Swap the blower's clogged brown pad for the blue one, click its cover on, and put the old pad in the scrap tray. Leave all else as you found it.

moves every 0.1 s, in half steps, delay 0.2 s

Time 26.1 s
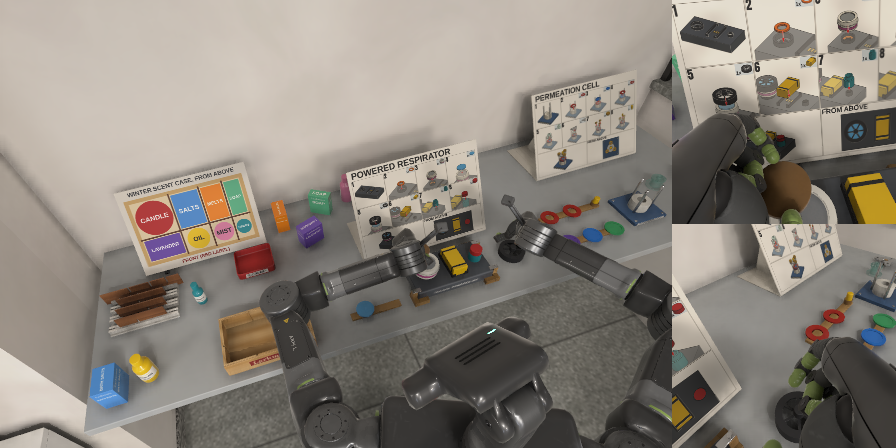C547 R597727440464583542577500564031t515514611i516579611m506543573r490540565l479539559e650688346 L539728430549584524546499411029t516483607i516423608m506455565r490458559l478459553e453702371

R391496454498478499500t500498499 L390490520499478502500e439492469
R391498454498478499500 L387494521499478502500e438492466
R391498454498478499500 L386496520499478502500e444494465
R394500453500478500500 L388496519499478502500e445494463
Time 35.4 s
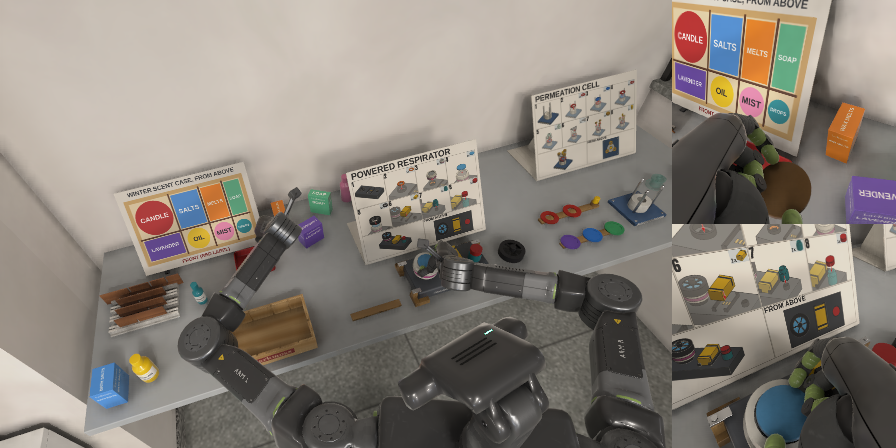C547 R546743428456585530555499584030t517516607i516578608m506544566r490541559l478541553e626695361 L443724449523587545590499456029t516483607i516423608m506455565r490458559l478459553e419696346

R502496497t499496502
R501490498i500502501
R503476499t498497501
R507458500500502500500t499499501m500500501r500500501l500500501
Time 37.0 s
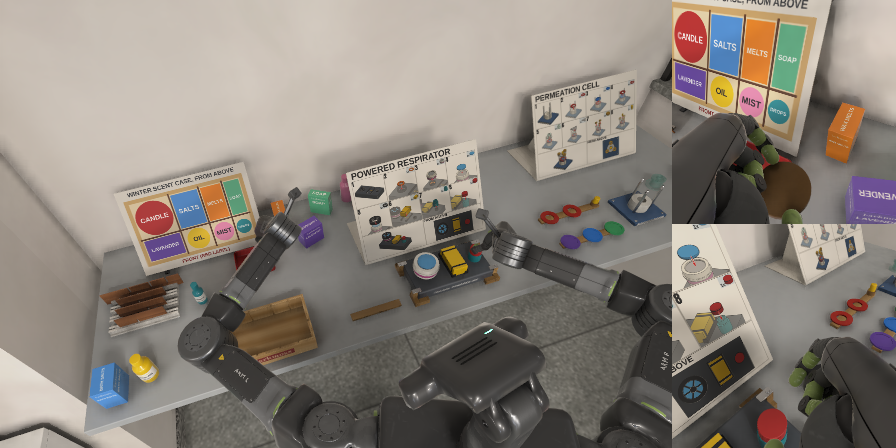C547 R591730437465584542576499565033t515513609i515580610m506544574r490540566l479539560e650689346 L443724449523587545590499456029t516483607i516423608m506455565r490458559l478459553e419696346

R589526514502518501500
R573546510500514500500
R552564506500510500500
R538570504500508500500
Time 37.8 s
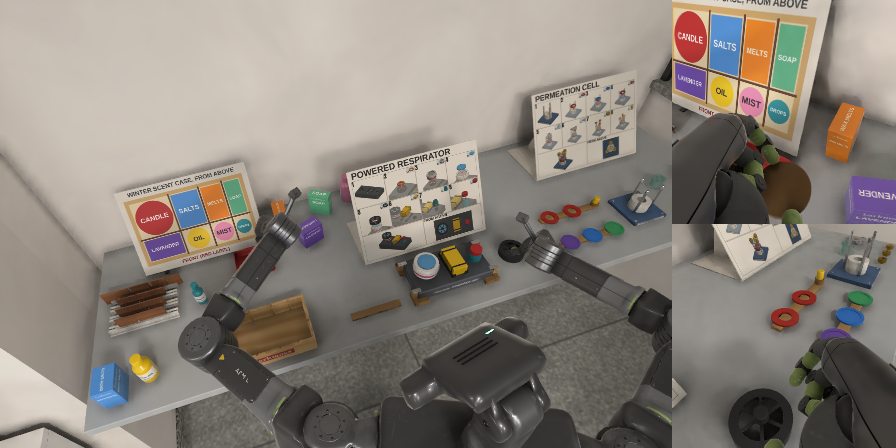C547 R619748442472583548587500550033t515513609i515580610m506544574r490540566l479539560e654698341 L443724449523587544590499456029t516483607i516423608m506455565r490458559l478459553e419696346

hold
hold
hold
R499500504t500498504i500503504
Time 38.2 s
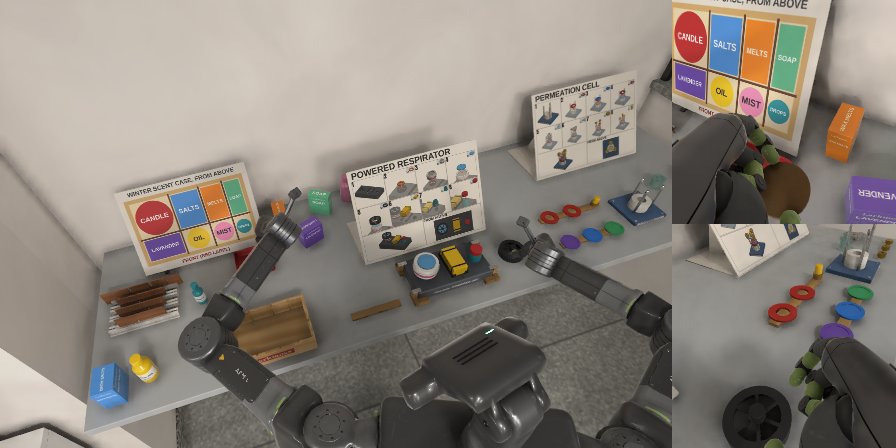C547 R619750442472583549587500550033t515513609i515580610m506544574r490540566l479539560e654698341 L443724449523587545590499456029t514483607i516423608m506455565r490458559l478459553e419696346

R498504511t500494510i500508512
R495508518t500489513i500513514 Lt501496499i501506498
R494512520t499484510i500515509
R495516518t502485505i500511503
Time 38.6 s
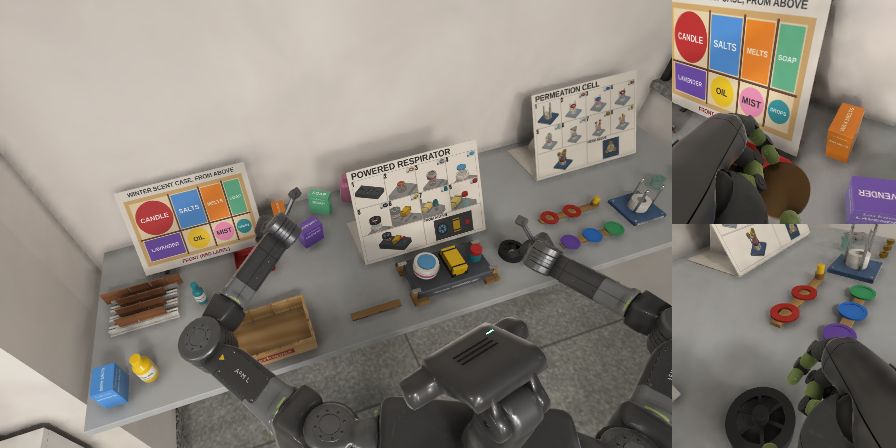C547 R619751445472583549587500550045t515507620i515591622m506544574r490540566l479539560e653699343 L443724449523587545590499456029t514483607i516423608m506455565r490458559l478459553e419696346

R496524514t501491501i500506500e482504517
R500530507t500496500e485510512
R501530503500500500500e488516507
R501530498e492516504
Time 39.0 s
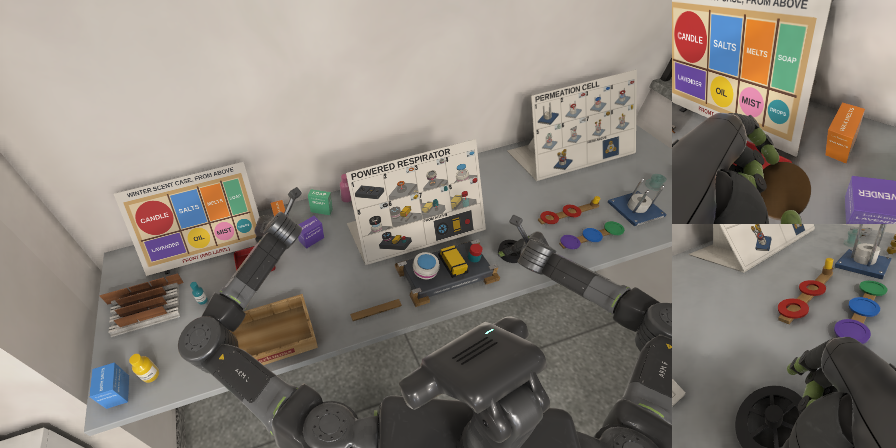C547 R618756448472583549587500550066t516492624i515602625m506544574r490540566l479539560e649700345 L443724449523587545590499456029t515483607i516423608m506455565r490458559l478459553e419696346

R501522498
R499512497
hold
hold
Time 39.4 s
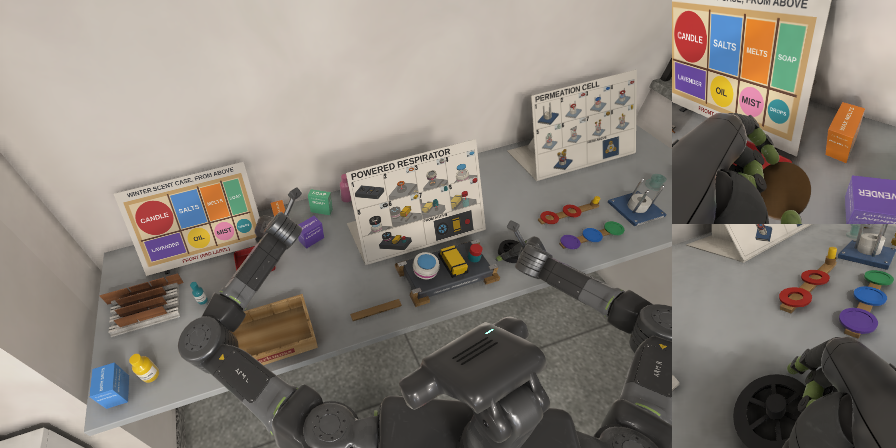C547 R618761448472583548587500550067t515491624i515602625m506544574r490540566l479539560e648703346 L443724449523587545590499456029t515483607i516423608m506455565r490458559l478459553e419696346

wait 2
Rt500504500i500496500
Rt500509500i500490500
Rt500511499i500487496
Rt500511495i500490495
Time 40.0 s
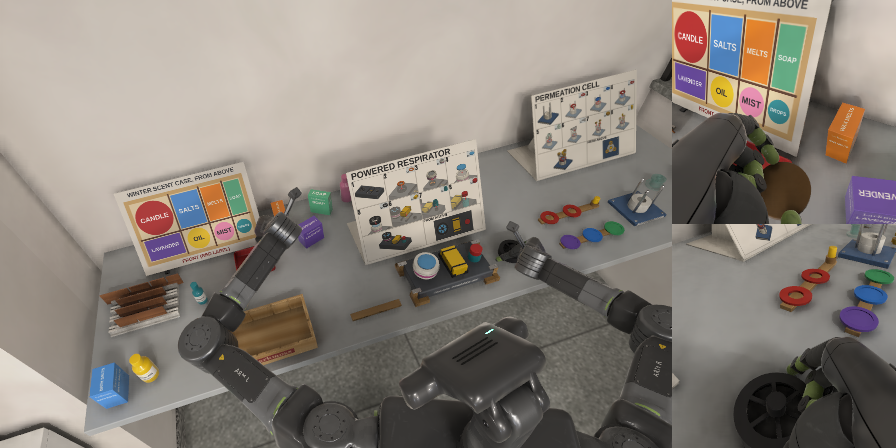C547 R618761448472583548587500550059t515496624i515596625m506544574r490540566l479539560e648703346 L443724449523587545590499456029t515483607i516423608m506455565r490458559l478459553e419696346

Rt500506496i500495494
Rt500506501i500494502l500500499
Rt500511504i501484503m500500497r500501498l500500498
Rt501519503i502479502r500500497l500500497
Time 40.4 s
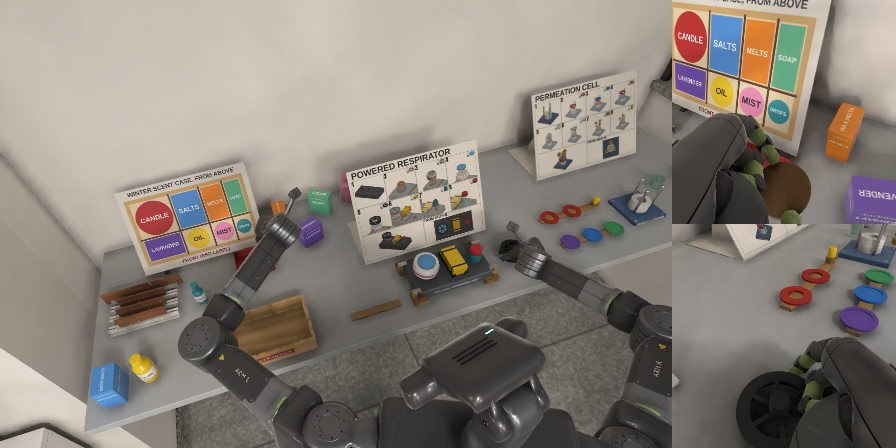C547 R618761448472583548587500550049t515503621i515590620m506544574r490540566l479539560e648703346 L443724449523587545590499456029t515483607i516423608m506455565r490458559l478459553e419696346

R501496498t501523500i502478499m500500497r500500497
R501486498t501526499i502480497m500500497r500500497l501501497
R499472497i501479497m500500497r500500497
R493448496t501524499m500500497r500500497l501501498
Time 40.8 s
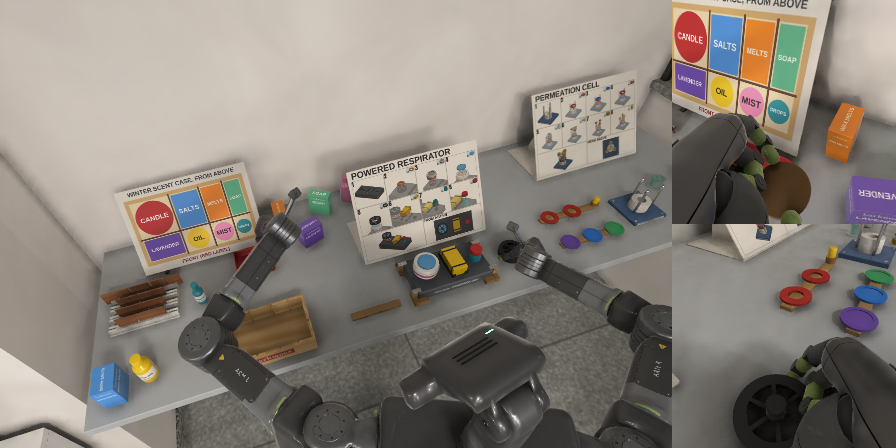C547 R618760448472583548587500550047t515503624i515588623m506544570r490540562l479540556e648703346 L443724449523587545590499456029t515483607i516423608m506455565r490458559l478459553e419696346

R486426493m500500497r500501497l500500498 Lt501495499i500505499
R478406490
R470400487500498500500m500500497r500501497l500500498
R455408484501494498500
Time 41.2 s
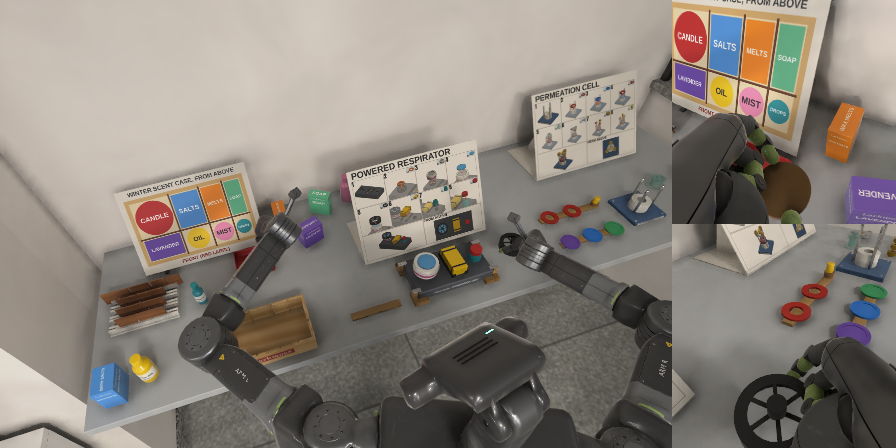C547 R615747447472583548587500550047t515504625i514588623m506544566r490541559l479540554e650697346 L443724449523587545590499456029t516483607i516423608m506455565r490458559l478459553e419696346

R440426479501490498500 L499498497
R418452474502484497500t502523498m500501498r500501499l500501499 L488500499500498500500
R406474471502480497500 L473504504500494500500
R394490468503476495500 L453510509499488502500
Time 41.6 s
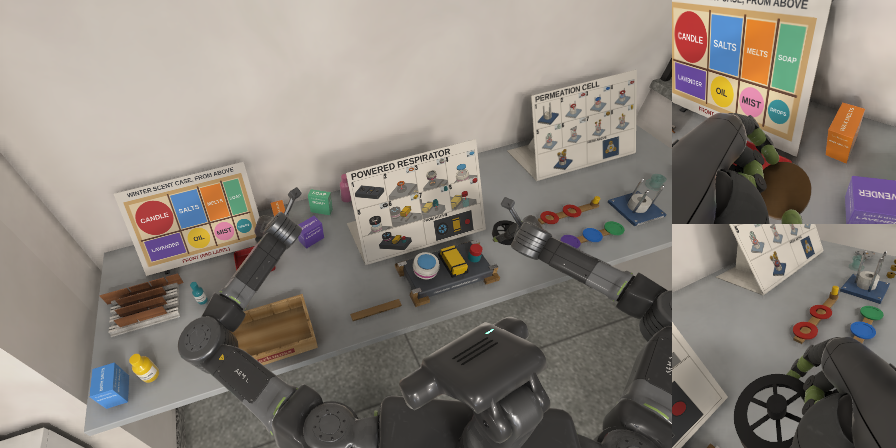C547 R602731443470583547583498555047t515504625i514588623m506544564r490542557l478541552e649690347 L442725449522587545590499457029t516483607i516423608m506455565r490458559l478459553e419696346

R391494466505474496500 L436516513499484502500
R389496464505472496500 L423518514499482502500e502500501
R390496463504472498500 L418520515499482502500e504500505
R392496464504474498500 L423524514501484503500e504502505
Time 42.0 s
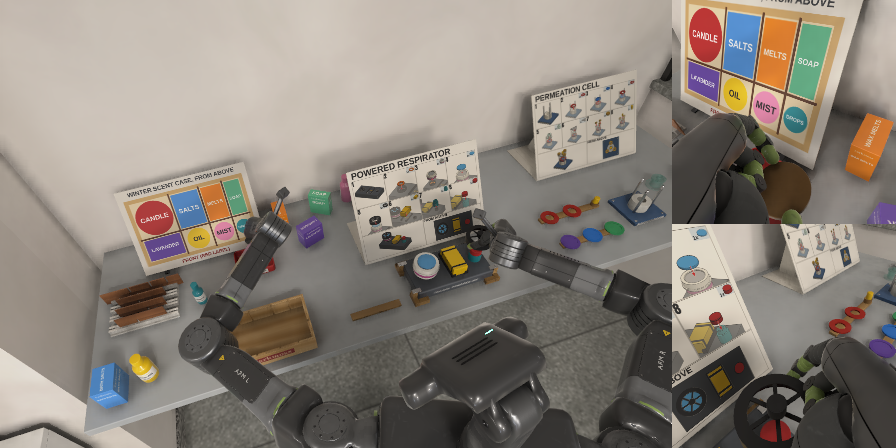C547 R583730437466583545574494567048t515503624i514588623m506545563r490542556l478542551e645690350 L432727451518587546593499464029t516483607i516423608m506455565r490458559l478459553e419697346

R394498465502474497500 L436532510502484501500
R406502471502478497500e456496526 L456542502502488501500
R420506473504482498500 L474554495
R444516479503490499500 L491558489499498502500
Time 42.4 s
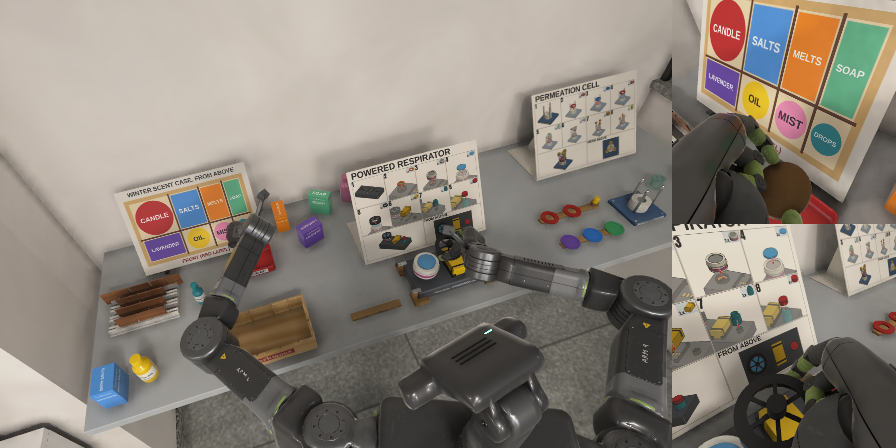C547 R560730430460583539560491580048t516503624i514588623m506545563r490542556l478542551e637690356 L417734454513587547597499475029t516483607i516423608m506455565r490458559l478459553e420697347

R461522483500494500500 L500558486
R478520490500498500500 L503544488
R487514494 L503530492
R493508496 L502514494
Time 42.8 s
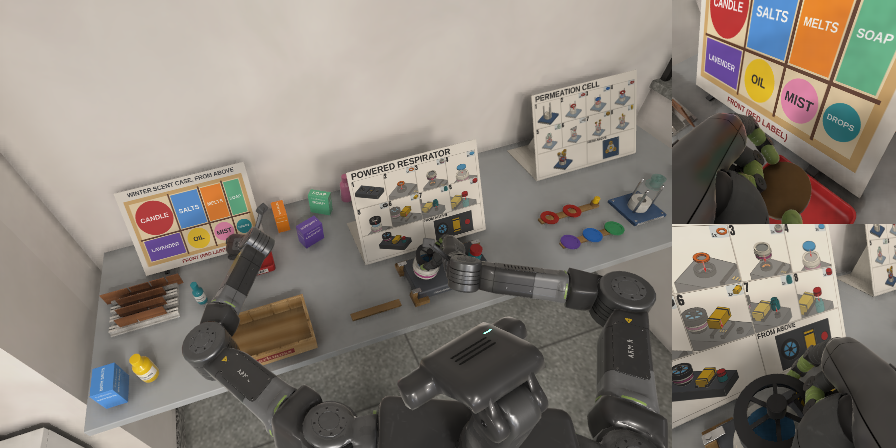C547 R548734426458583538554489584048t516503624i514588623m506545563r490542556l478542551e629692360 L414747452511588547597500477029t516483607i516423608m506455565r490458559l478459553e420702345

hold
Rt500523499i503478497r499501499
hold
hold
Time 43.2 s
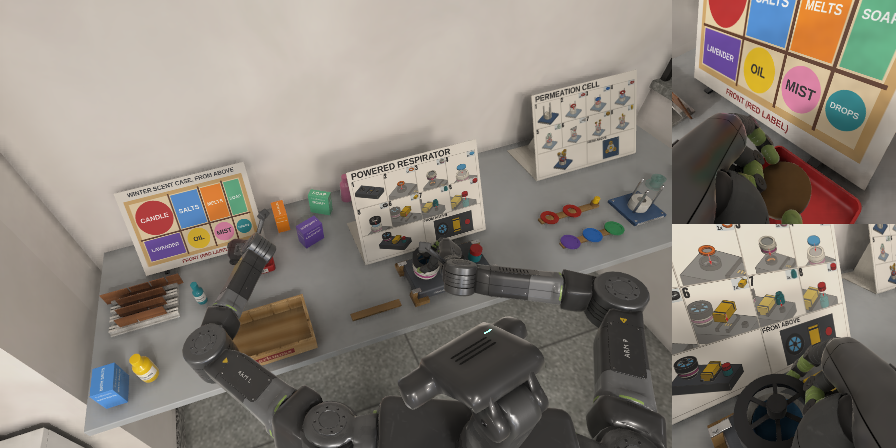C547 R547735426458583538554489583048t515503624i515588623m506545563r490542556l478542551e628693360 L414750452511588547597500477029t516483607i516423608m506455565r490458559l478459553e420703345

R503502499
R503508502499500502500
R504512501
R503512499
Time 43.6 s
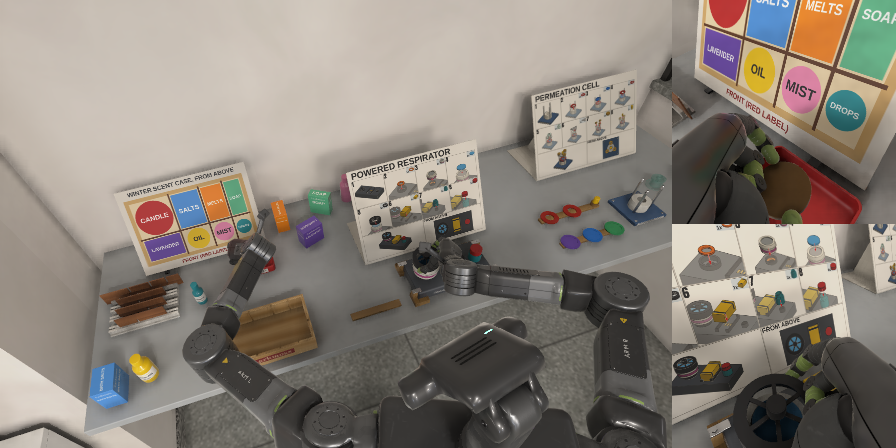C547 R547736427458583537554490583048t514503624i516588623m506545563r489543556l478542551e628693360 L414749452511588547597500477029t516483607i516423608m506455565r490458559l478459553e420703345

R503508499
R503504502
R505502503496500502500
R506502502494500506500t503524499i501479498 L501496498
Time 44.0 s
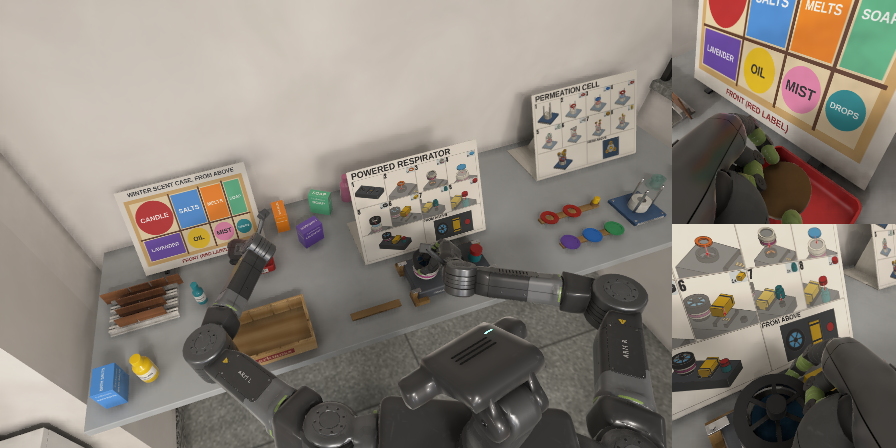C547 R547738427458583537554490584048t514503624i516588623m506545563r489543556l478542551e628694360 L414749452511588547597500477029t516483607i516423608m506455565r490458559l478459553e420703345

R506504502491500506500
R504506501490500508500
R503508499491500506500
R501510498492500504500
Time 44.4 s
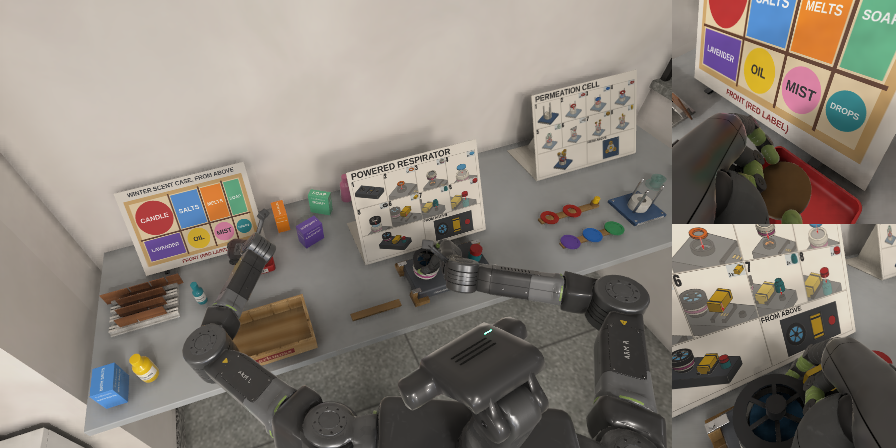C547 R548740428455583533554496584048t516503624i515587622m506545563r489543556l478542551e629695360 L414749452511588547597500477029t516483607i516423608m506455565r490458559l478459553e420703345

R501512498
R501512498
R502510497
hold
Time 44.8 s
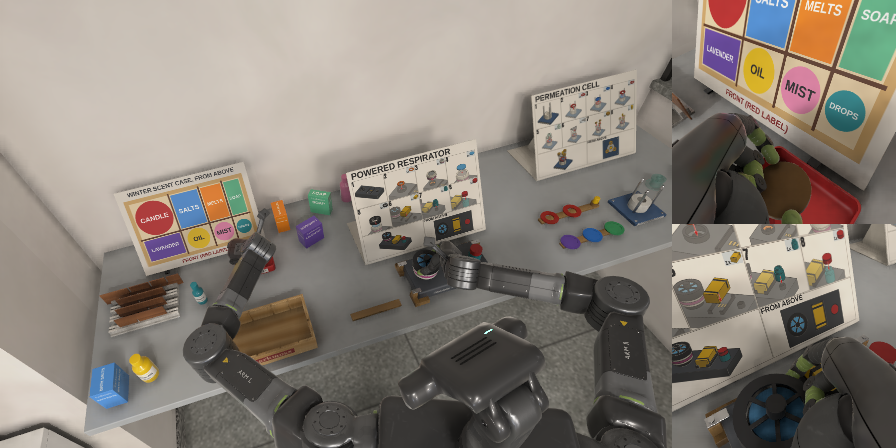C547 R548742428452583529554502584048t516503624i515587622m506545563r489543556l478542551e629696359 L414749452511588547597500477029t516483607i516423608m506455565r490458559l478459553e420703345

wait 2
Rt499524499
R501504498 L501502503
R501500498 L500512507497498501500
R501496498 L497524512494498501500
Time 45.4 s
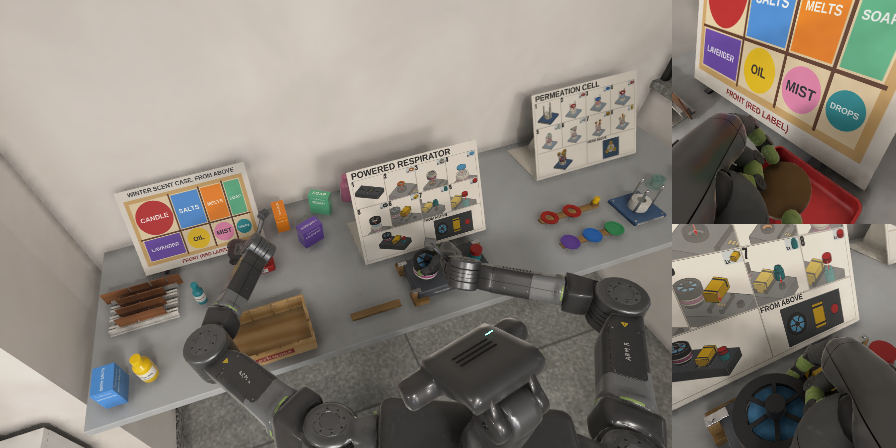C547 R548742427452583529554502584048t517503624i516587623m506545563r489543556l478542551e629696359 L414749452511588547597500477029t516483607i516423608m506455565r490458559l478459553e420703345

R501494498 L496536514493498503500
R501494498 L498542511494498501500
L501540503
R501494498 L501530498
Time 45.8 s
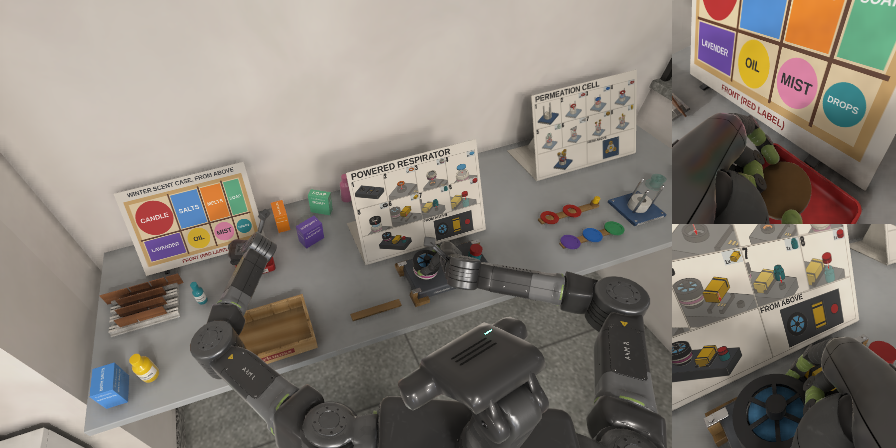C547 R548742428453583529554502584048t516503624i515587622m506545563r489543556l478542551e629696359 L413756454510589544598500478029t516483607i516423608m506455565r490458559l478459553e424706349

L501520498
L501512498
hold
hold
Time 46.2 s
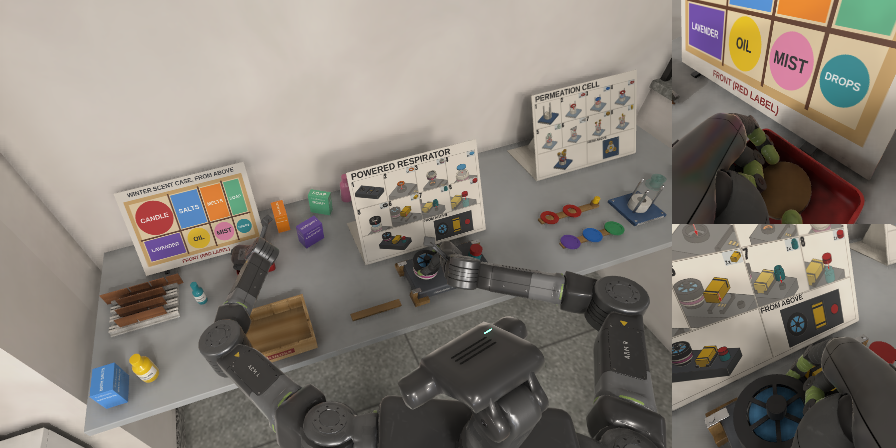C547 R548742428453583529554502584048t515503624i515587622m506545563r489543556l478542551e629696359 L413762455510590543598499478029t516483607i516423608m506455565r490458559l478459553e426708350

hold
R502496497t500512500i501489500 Lt500498499i500502499
R502498497t501500500i500499500 Lt499500500i500501500
Rt500499500i500501502 Lt500501500i500499500
R502500497t500499500i500501503 L502494497t500502501i500498501
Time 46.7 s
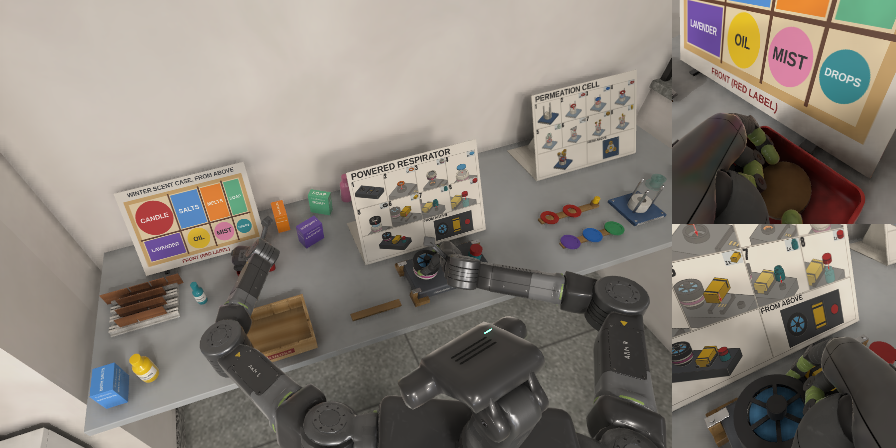C547 R548742428453583529554502584049t515502624i515588623m506545563r489543556l478542551e629696359 L413763455510590543598500478029t516483607i516423608m506455565r490458559l478459553e426708350

Rt500499500i500501502 L502492497t499504502i499496503m500500501r500500501l500500501
R501496498t500498500i500502501 L501486498t499505505i499496505m500501504r500502503l501502503
R501486498t500492500i500509500m500499504r500499504l500499502 L501472498m500500506r501502503l500501502e496484502
R504474498t500488499i501513499m500498507l501497503 L501454498m500500506r501502503l500500502
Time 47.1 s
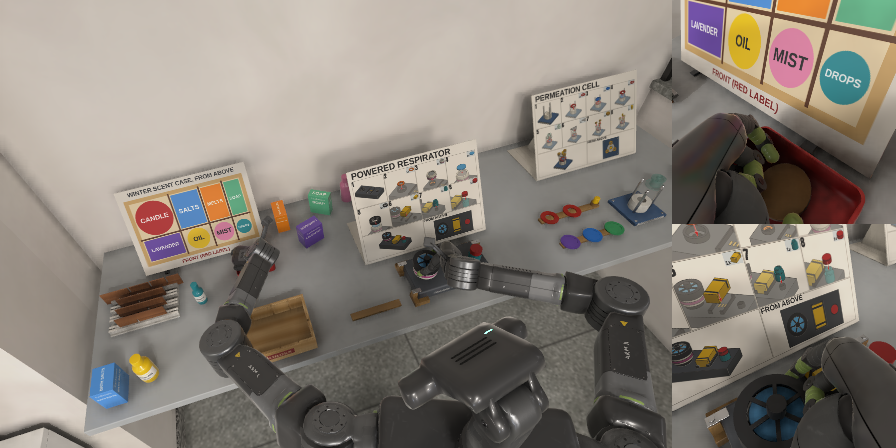C547 R548742427453583529554502584053t515500624i514591625m506545563r489543556l478542551e629696359 L413762455510590543598500478035t515487610i515419611m506456567r490459560l478459554e425708350

R509458494t500490499i501511498m500498507r501497504l501498505 L501430496m500500504r500500502l500500502
R517444492500502500500m500500506r500499505l500499503 L506412492r500500502
R533440486500506500500m500501505r500499505l500500502 L509404482m500500501r500499503l501501503
R552440480500510500500i500501500r500501503l501500502 L514408468499500502500m500500501r500500502
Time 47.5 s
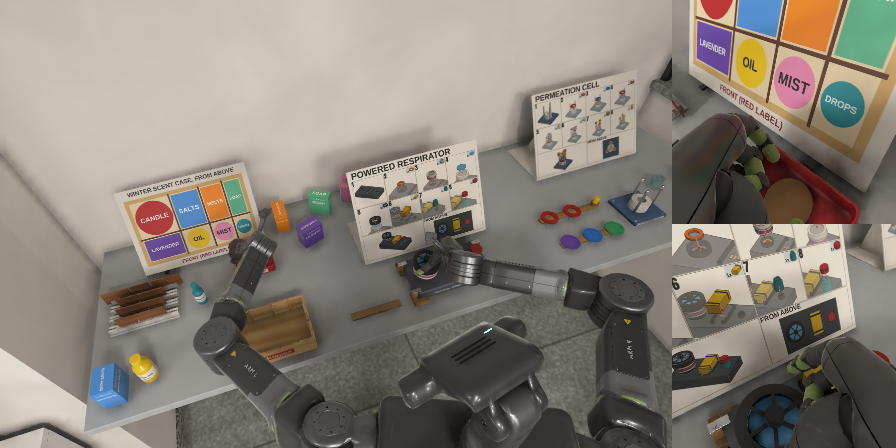C547 R549734427453583529555501584071t515488623i515605624m506543571r490540562l478539556e631692359 L413749454510590543598500479037t515489612i515418613m506456573r490460563l478460557e423702349

R571446473501512498500r500500502l501500502 L523416451
R583450469499514497500r500500502 L531422436r500500501l500500501
R586454468499516497500l500500502 L533430433e467472456
R577458472499514497500 L531440436
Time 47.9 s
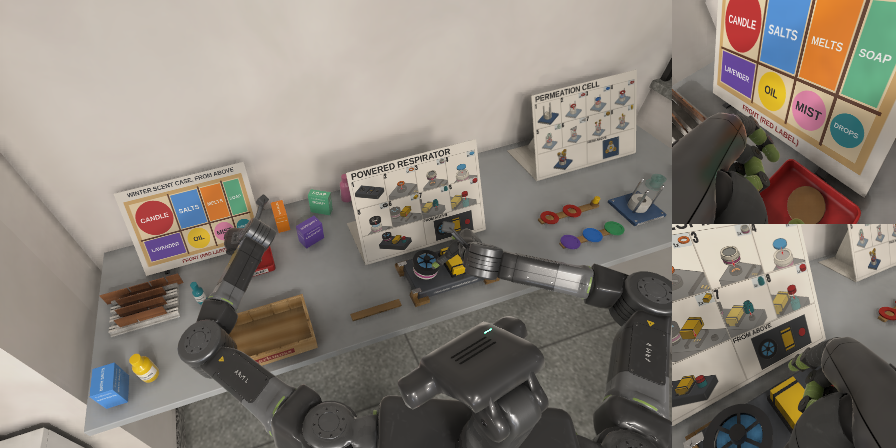C547 R560724423456583533560501580072t515487623i515606624m506544574r490540565l479539558e637687356 L416734447509590543598500479037t515489612i515418613m506456574r490460565l479461559e419698345

R559468480501510498500 L524454449
R541478486500506500500 L517468463
R522488493500504500500 L509482482
L504492493
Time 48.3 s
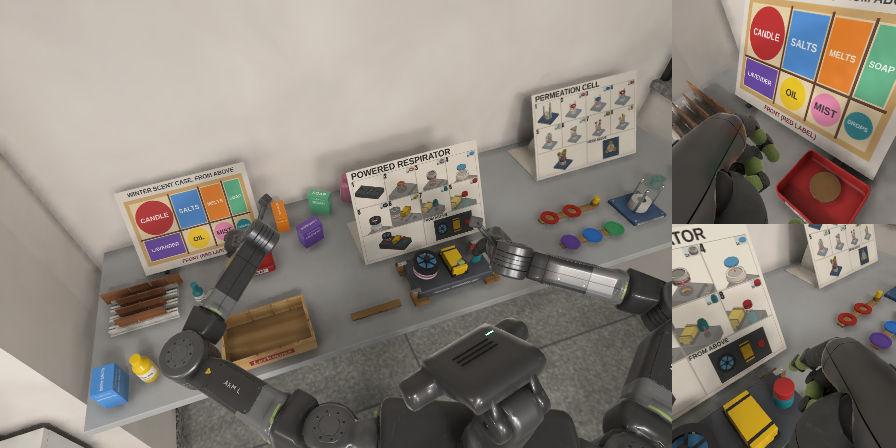C547 R574717419460584537567500574072t515487623i515606624m506544574r490540566l479539560e647683348 L422723436509590543598501479037t515489612i515418613m506456574r490460566l479461560e413693337

hold
hold
R502498497
hold
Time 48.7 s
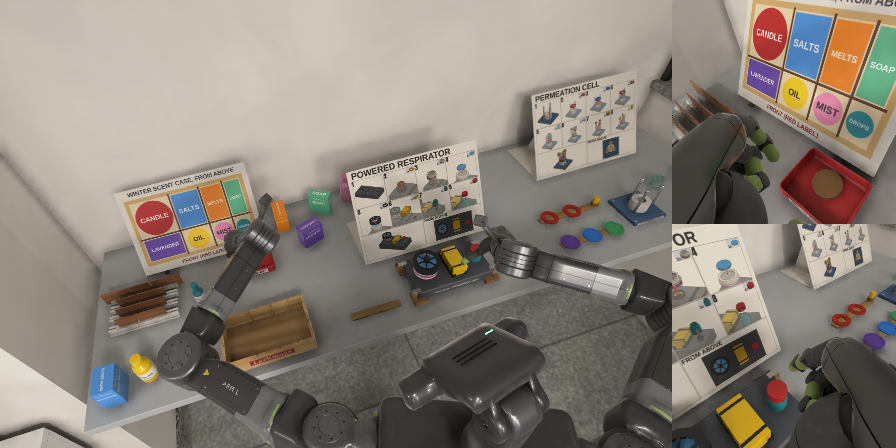C547 R576716418460584537568500573072t515487623i515606624m506544574r490540566l479539560e649682347 L422722435509590543598500479037t515489612i515418613m506456574r490460566l479461560e413693336

hold
R503498495
hold
hold
hold
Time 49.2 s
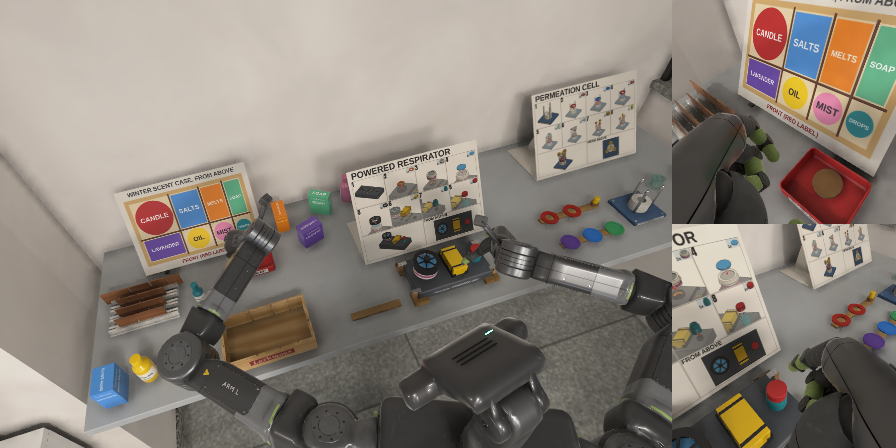C547 R576716418460584537568500573072t515487623i515606624m506544574r490540566l479539560e649682347 L423722434509590543598500479037t515489612i515418613m506456574r490460566l479461560e413693336

hold
hold
hold
hold
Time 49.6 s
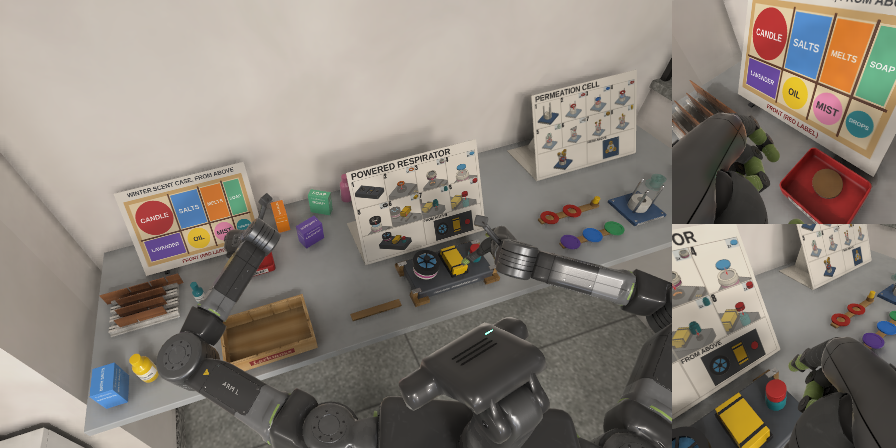C547 R576716418460584537568500573072t515487623i515606624m506544574r490540566l479539560e649682347 L422722434509590543598500479037t515489612i515418613m506456574r490460566l479461560e413693336

hold
hold
hold
hold
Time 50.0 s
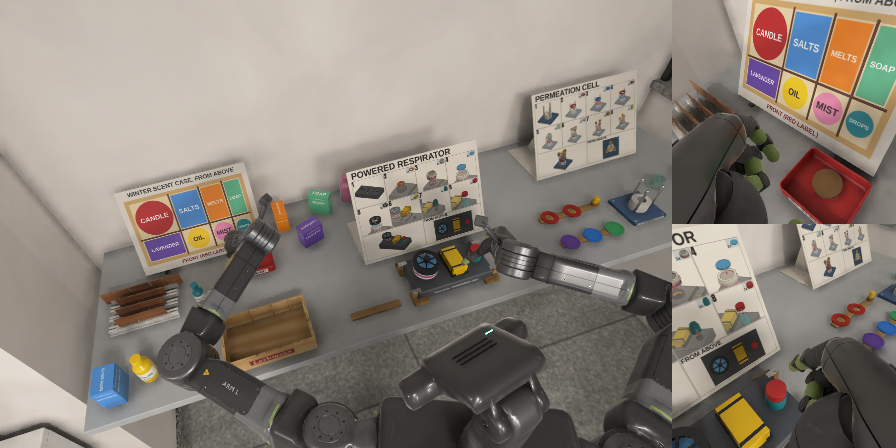C547 R576716418460584537568500573072t515487623i515606624m506544574r490540566l479539560e649682347 L422722434509590543598500479037t515489612i515418613m506456574r490460566l479461560e413693336

done
